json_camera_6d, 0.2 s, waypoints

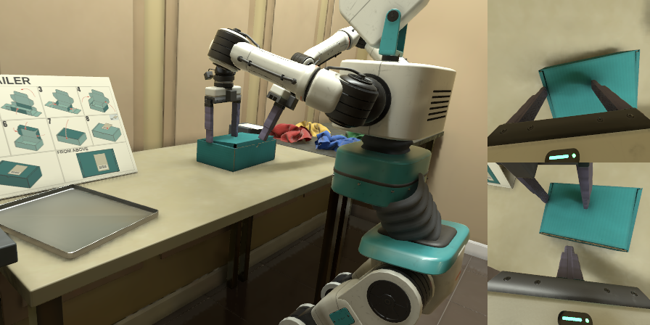R 65 -86 1194, -45 87 20, 49 6 87, 0. L -73 -91 1236, -4 95 31, 64 -21 74, 113. Base. Camera 334, 8 -96 -26
{"right": {"position": [0.065, -0.086, 1.194], "rotation": [-0.741, -0.490, 0.459, 0.495, 0.063, 0.867], "gripper": 0.000}, "left": {"position": [-0.073, -0.091, 1.236], "rotation": [-0.768, -0.228, 0.599, 0.639, -0.211, 0.739], "gripper": 0.113}, "base": [0.000, 0.000, 0.000]}

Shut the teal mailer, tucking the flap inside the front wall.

{"right": {"position": [0.081, -0.099, 1.216], "rotation": [-0.778, -0.531, 0.336, 0.438, -0.075, 0.896], "gripper": 0.000}, "left": {"position": [-0.072, -0.078, 1.243], "rotation": [-0.762, -0.225, 0.606, 0.644, -0.168, 0.747], "gripper": 0.114}, "base": [0.000, 0.000, 0.000]}
